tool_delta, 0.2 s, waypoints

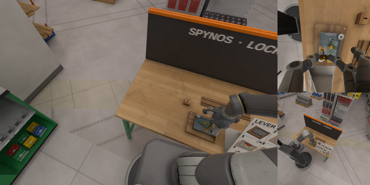R 430 753 252, 4 100 1, 37 -3 93, 23, tips 0 -24 176, 30 94 176, 0 22 178, -30 98 175. Base. Head 17 58. Camera 1735, 0 84 54, 100 0 0

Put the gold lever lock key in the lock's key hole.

R500500502500500500486t500509497i500500500m500486496r500500500 B500500500
